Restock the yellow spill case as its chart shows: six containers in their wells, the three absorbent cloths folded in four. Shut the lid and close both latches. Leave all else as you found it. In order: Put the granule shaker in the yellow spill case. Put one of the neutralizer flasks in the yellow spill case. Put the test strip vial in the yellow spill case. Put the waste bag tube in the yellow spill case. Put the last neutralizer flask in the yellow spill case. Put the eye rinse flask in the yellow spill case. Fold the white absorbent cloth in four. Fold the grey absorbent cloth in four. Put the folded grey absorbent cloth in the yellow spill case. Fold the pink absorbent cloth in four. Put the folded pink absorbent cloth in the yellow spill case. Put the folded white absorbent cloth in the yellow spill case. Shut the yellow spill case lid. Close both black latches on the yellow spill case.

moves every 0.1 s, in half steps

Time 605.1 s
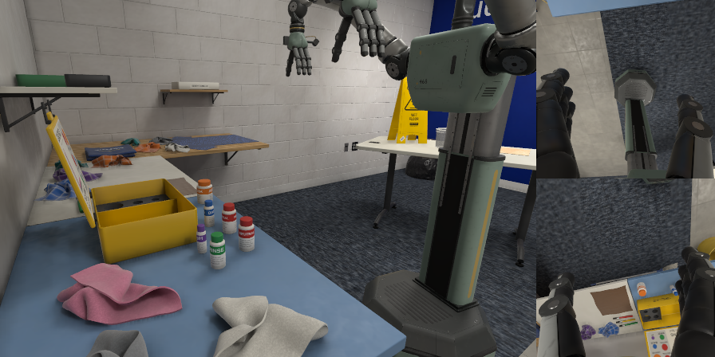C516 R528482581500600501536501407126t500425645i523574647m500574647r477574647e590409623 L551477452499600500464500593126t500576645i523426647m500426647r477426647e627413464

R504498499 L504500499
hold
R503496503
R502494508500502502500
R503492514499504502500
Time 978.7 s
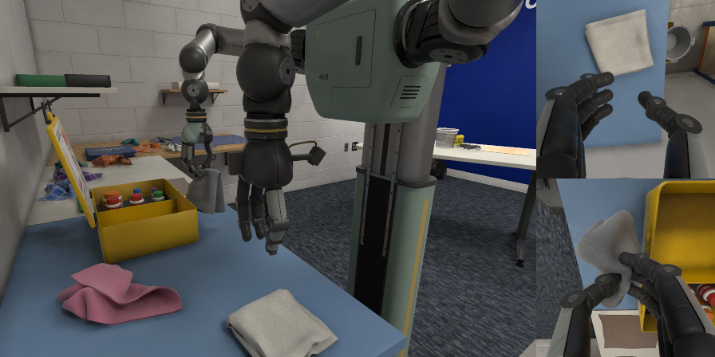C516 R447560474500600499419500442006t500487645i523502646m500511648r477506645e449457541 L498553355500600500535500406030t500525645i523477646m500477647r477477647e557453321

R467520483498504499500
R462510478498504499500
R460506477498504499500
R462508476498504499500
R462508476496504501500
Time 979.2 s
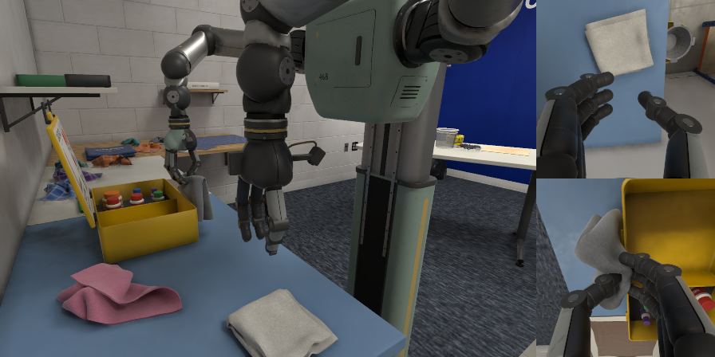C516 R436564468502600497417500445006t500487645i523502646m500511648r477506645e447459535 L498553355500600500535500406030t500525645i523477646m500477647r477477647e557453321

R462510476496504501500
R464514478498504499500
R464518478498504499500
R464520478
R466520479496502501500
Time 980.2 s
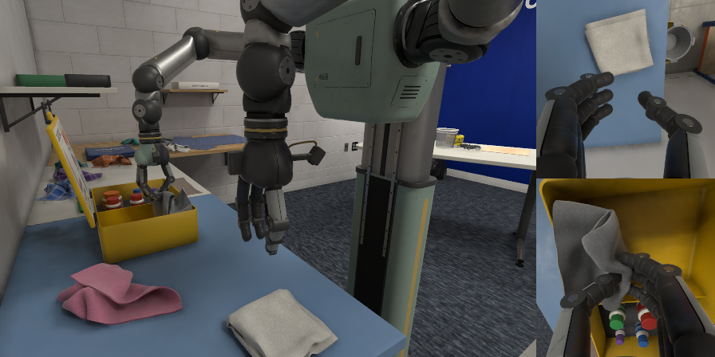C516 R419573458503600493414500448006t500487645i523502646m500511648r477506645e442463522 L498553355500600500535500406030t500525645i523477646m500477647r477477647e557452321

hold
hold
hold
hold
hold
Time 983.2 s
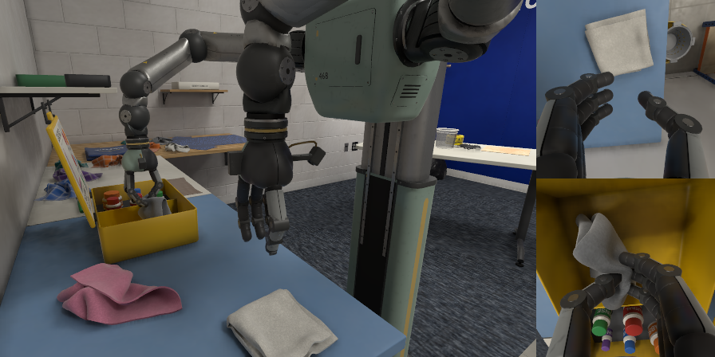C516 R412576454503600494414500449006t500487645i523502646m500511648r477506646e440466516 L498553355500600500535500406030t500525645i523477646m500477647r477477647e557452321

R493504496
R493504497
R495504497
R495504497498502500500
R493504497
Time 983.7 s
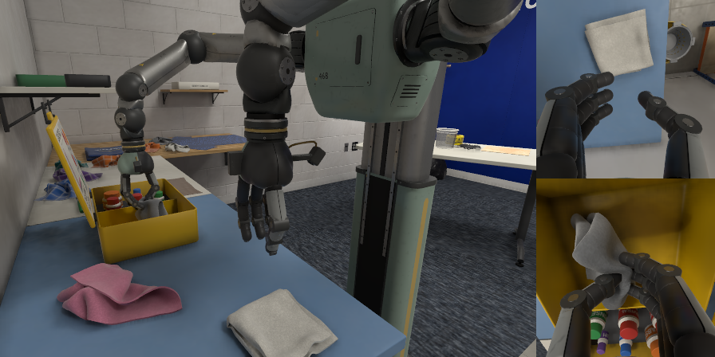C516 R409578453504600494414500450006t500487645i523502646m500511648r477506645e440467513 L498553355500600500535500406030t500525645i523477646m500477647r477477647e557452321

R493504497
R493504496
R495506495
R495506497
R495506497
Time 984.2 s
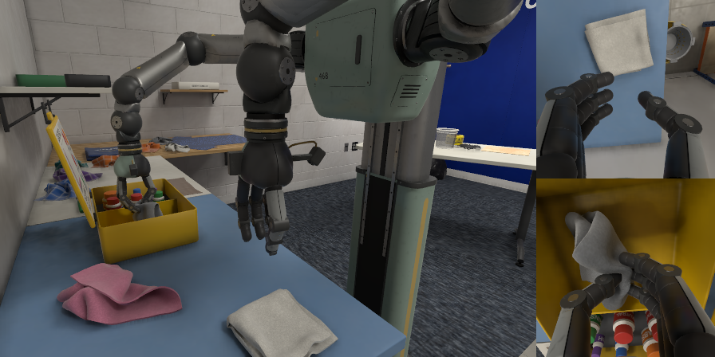C516 R407580452504600494413500450006t500487645i523502646m500511648r477506646e440468511 L498553355500600500535500406030t500525645i523477646m500477647r477477647e557452321

R495506497
R495506497498500499500
R495506497
R496508499
R496508499
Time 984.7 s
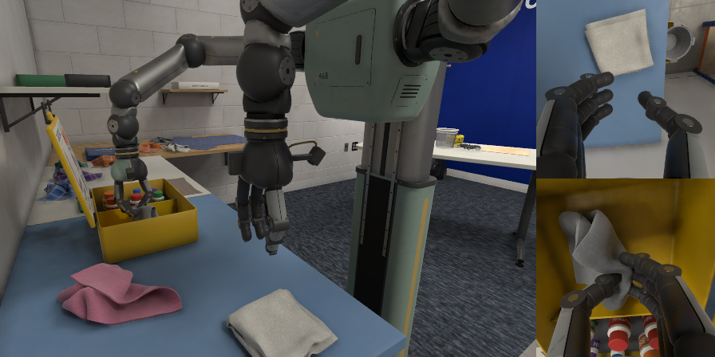C516 R405582451504600493414500450006t500487645i523502646m500511648r477506645e440470509 L498553355500600500535500406030t500525645i523477646m500477647r477477647e557452321

R498508499
R500508498
R500510500
R500510500
R500508498
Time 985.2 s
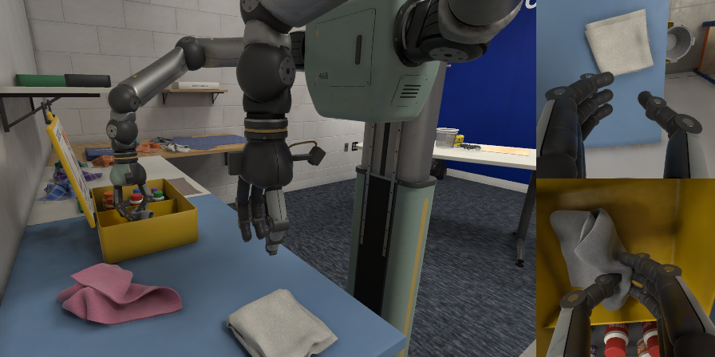C516 R405585450504600493414500450006t500487645i523502646m500511648r477506645e439472507 L498553355500600500535500406030t500525645i523477646m500477647r477477647e557452321

R500508498498500500500
R500510500e500504490
R501510504
R502508501
R502508501500500498500
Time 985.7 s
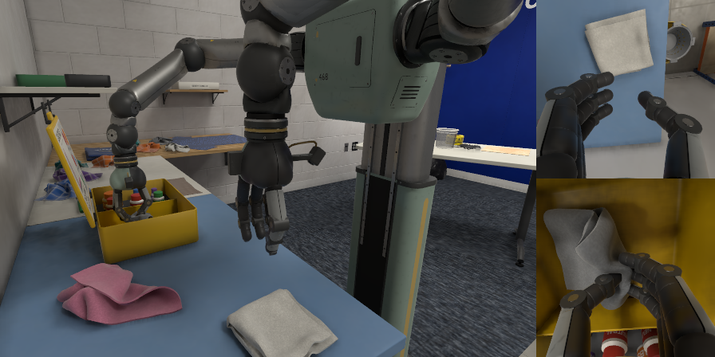C516 R404588450505600492414500450006t500487645i523502646m500511648r477506645e439473506 L498553355500600500535500406030t500525645i523477646m500477647r477477647e557453321

R502510500
R502510500
R502510501
R502508501498500500500
R502504500
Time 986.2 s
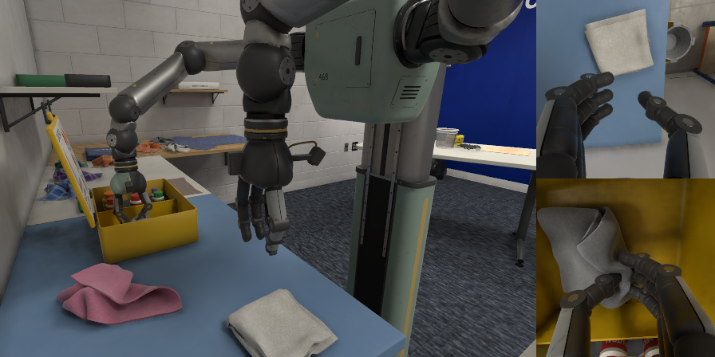C516 R404591450505599491414500449006t500487645i523502646m500511648r477506645e440476505 L498553355500600500535500406030t500525645i523477646m500477647r477477647e557453321

hold
R502500501
hold
hold
hold
R502498501499500502500t500505498i500500499m500494498r500501500
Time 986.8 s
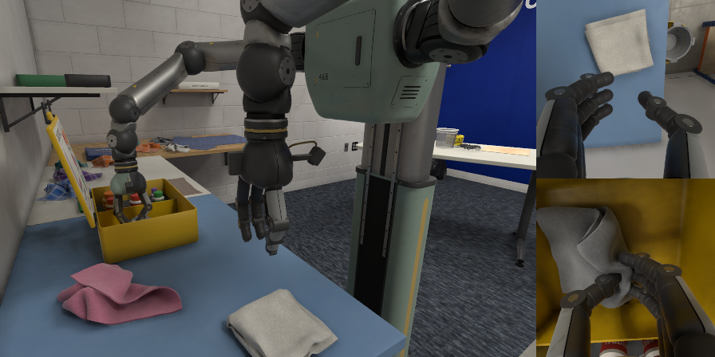C516 R404592450505599491414500449006t500487645i523502646m500511648r477506645e440476505 L498553355500600500535500406030t500525645i523477646m500477647r477477647e557453321

R500496500497500505500t500497499i500509501m500502499r500508501
R500496500496500507500t500489500i500517501m500511499r500516501
R500498500496500509500t500485501i500517501m500514499r500518501
R500498500496500509500t500487500i500517500m500513499
R500496498496500507500t500492500m500507500
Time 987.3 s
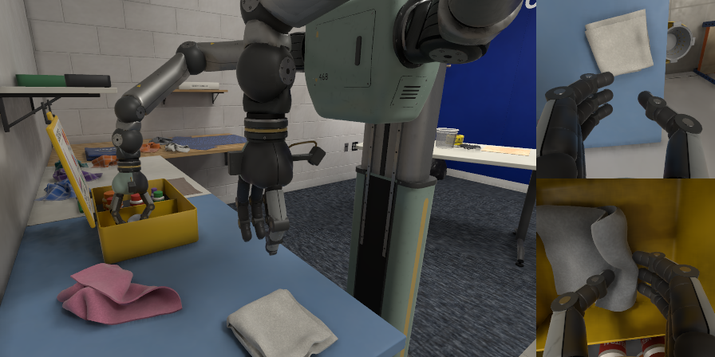C516 R404591450499599488414493449030t500476645i523520647m500524647r477523647e440476509 L498553355500600500535500406030t500525645i523477646m500477647r477477647e557453321

Rt500497500
hold
hold
hold
hold
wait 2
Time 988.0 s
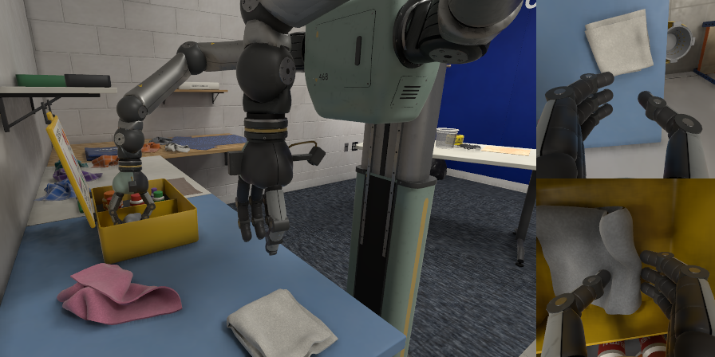C516 R403591450497599487414491450036t500472645i523526647m500526647r477526647e440476511 L498553355500600500535500406030t500525645i523477646m500477647r477477647e557453321

R500498500499500504500
R498498499496500509500
R496496499491500514500
R493494497488500517500
R493494497488500519500
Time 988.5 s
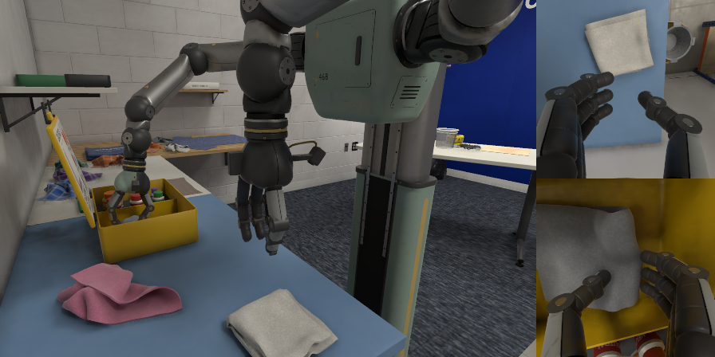C516 R402591449486597480416478451036t500472645i523526647m500526647r477526647e440476516 L498553355500600500535500406030t500525645i523477646m500477647r477477647e557453321

R493494496488498519500e506518534
R493494496488500519500
R491494496488500519500
R490492492487500522500
R490494494489500521500
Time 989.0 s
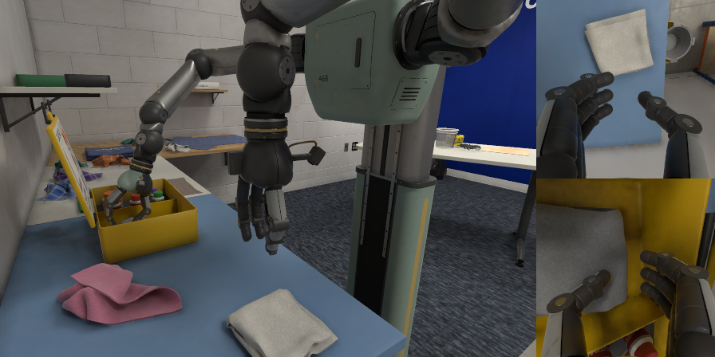C516 R399590447469590470422458454036t500472645i523526647m500526647r477526647e443479526 L498553355500600500535500406030t500525645i523477646m500477647r477477647e557453321

R493496497492500516500
R497496497493500512500
R500496498
hold
hold
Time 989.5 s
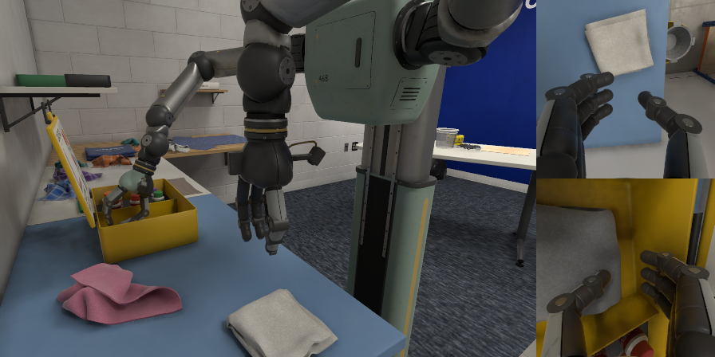C516 R397589446463586466425450456036t500472645i523526647m500526647r477526647e444480529 L498553355500600500535500406030t500525645i523477646m500477647r477477647e557453321

R505488503501498498500e499490494 L499500502500504500500t500502500i500498500m500499500r500499500
R509474504505498497500e497476497 L493502504500510500500t500505500i500495500m500495500r500495500
R516456507509500494500 L487506507500516500500t500508500i500491500m500492500r500492500
R521448510512498491500 L486508509500520500500t500509500i500491500m500491500r500491500
R523440509515492492500 L480508511500524500500
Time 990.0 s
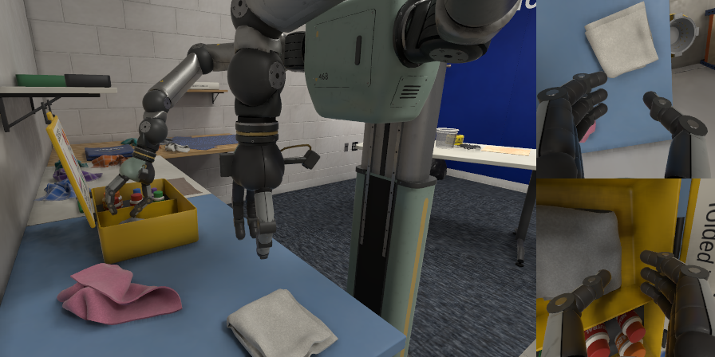C516 R401579448468590472424458451036t500472645i523526647m500526647r477526647e443474529 L494554356500600500522500402046t500533645i523468647m500469647r477468647e553453323

R525444509517484492500 L478510511500526500500
R525446509517478492500 L477512514500528500500
R525448509517474494500e496462482 L477512514500530500500i500499500
R527448508519474493500e497454480 L477512514500530500500
R529446508519474493500 L476510512500528500500
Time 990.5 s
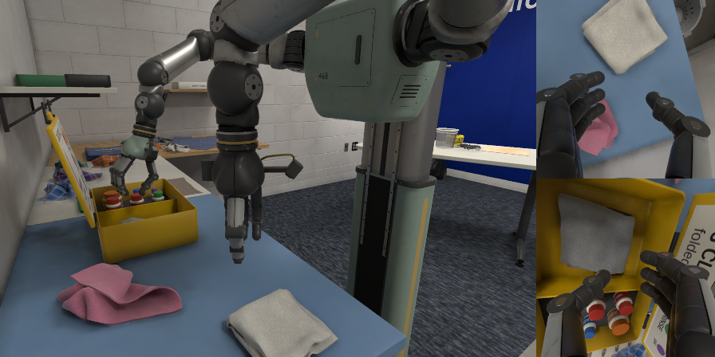C516 R407566450479596481435472430036t500472645i523526647m500526647r477526647e443463528 L487558360501600500495500400051t500535645i523466647m500467647r477466647e545454326

R529448510521474493500 L476512512500528500500
R529448510519472493500 L475510514500530502500e466500520
R529456510517472494500 L477512514500528502500
R527462508517472494500 L477510514500528502500
R524472507513470495500 L477512514500530500500
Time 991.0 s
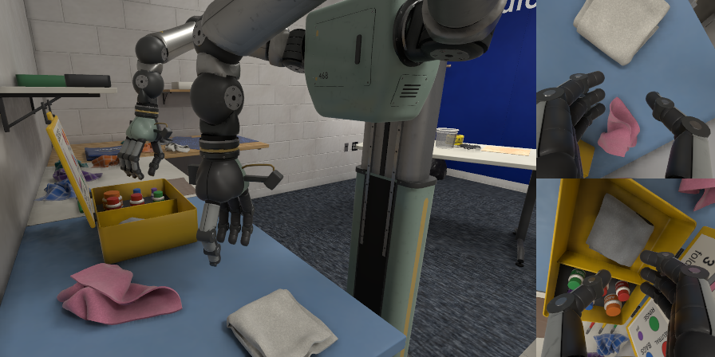C516 R414554453488599492455488412036t500472645i523526647m500526647r477526647e444454524 L480561363500600500468500405051t500535645i523466647m500467647r477466647e537454331

R517478504507468496500 L476510512500530500500
R516482507503466497500 L477510514500528500500
R518484508503466497500 L477510514500528500500
R518484508504468499500 L477512514500530500500
R518484506504468499500 L478510511500530502500
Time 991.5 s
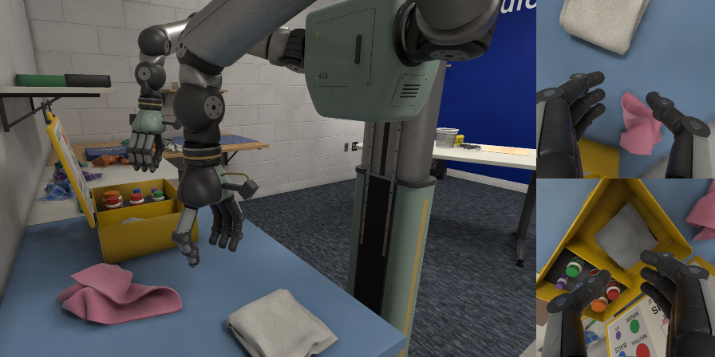C516 R419550455492599493484492402036t500472645i523526647m500526647r477526647e445451525 L473565367501600500443500418051t500535645i523466647m500467647r477466647e530455336

R517486504505466497500 L480510511500528502500
R517486504505466497500e502484491 L483510508500528500500
R518488506504468499500 L483510508500530500500e475500524
R518488506504468499500 L484512510500530500500e475502524
R518486506503468497500 L478516513500528500500e471510527
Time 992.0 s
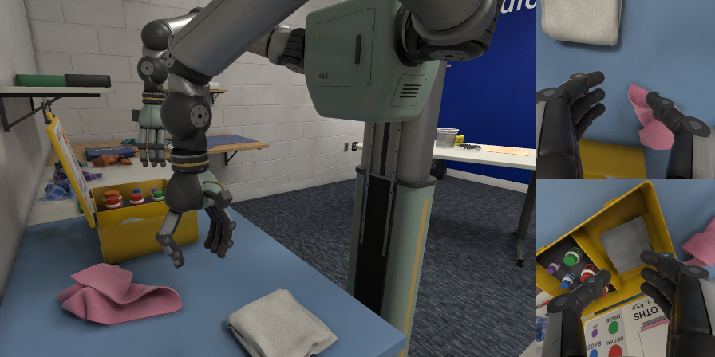C516 R423547456496600495515496401036t500472645i523526647m500526647r477526647e446448526 L467568369501600500423500436051t500535645i523466647m500467647r477466647e524456342

R518486506505466497500 L473524517500528500500e470514530
R518488506506466499500 L473526515500528502500
R517488504504468499500 L480526511500528502500
R517488504504472499500 L486522509500526500500e481526517
R515488505504474499500 L490518509500524500500e486528511
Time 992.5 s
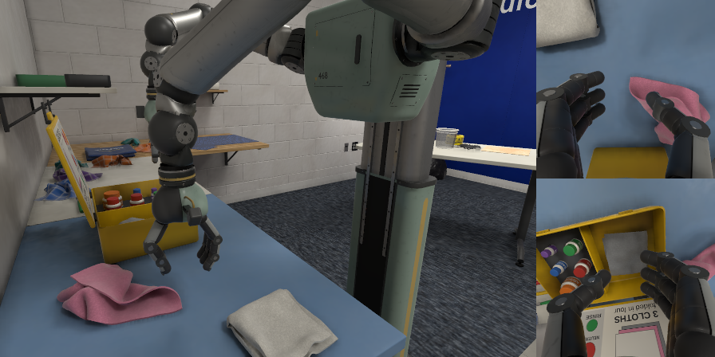C516 R427544458499600499543499410036t500472645i523526647m500526647r477526647e447445525 L461575373501600499409501458051t500535645i523466647m500467647r477466647e518460348

R513492503502480500500 L493512506500516500500e490524509
R509494502501486498500 L495508503500512502500e494512508
hold
L502500501500502500500
hold
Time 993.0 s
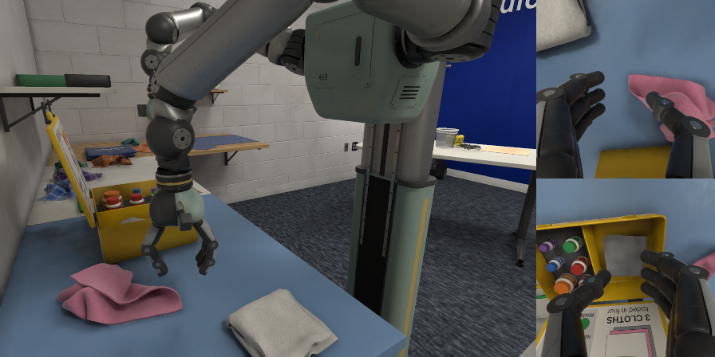C516 R428543458500600499551499414036t500472645i523526647m500526647r477526647e447444525 L459577374501600499406500465051t500535645i523466647m500467647r477466647e517463349

R504498499 L504500499
hold
hold
R504498499 L503498497
R506498499
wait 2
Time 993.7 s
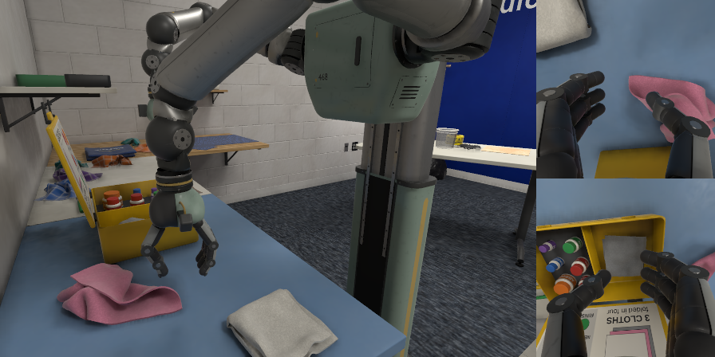C516 R428543458500600499551499414036t500472645i523526647m500526647r477526647e447444525 L459577373501600499406500465051t500535645i523466647m500467647r477466647e517463349

hold
R502498500 L500506500500504502500
L498514500500508502500
L497522503500512502500
L493526506500514502500
L491530504500516502500
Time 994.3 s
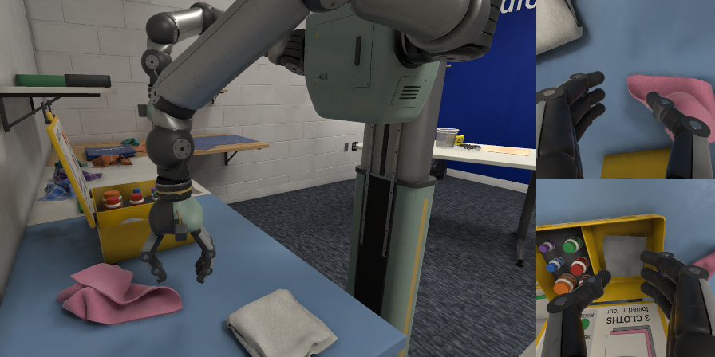C516 R428543458500600500551499414036t500472645i523526647m500526647r477526647e447444525 L458581374499600500404499473051t500535645i523466647m500467647r477466647e515466351

L491532504499518502500e488534511
L491530504499516504500e493538506
L495530503501514504500
L495530503500510502500
L495530503
